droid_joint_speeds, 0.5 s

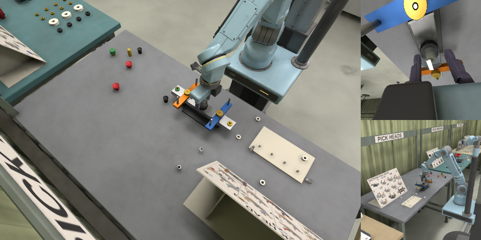R joints -15 23 -20 113 -4 53 -108, 502 -3 97, -1 -1 -100, 99 -11 -1, 44. Torso joints 481. Base. Camera 951 228 775, -40 -31 -86, -63 78 1

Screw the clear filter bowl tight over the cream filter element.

[0.03, 0.01, 0.03, -0.01, -0.02, 0.01, -0.10, 1.00, 0.000, 0.000, 0.000, 0.000]
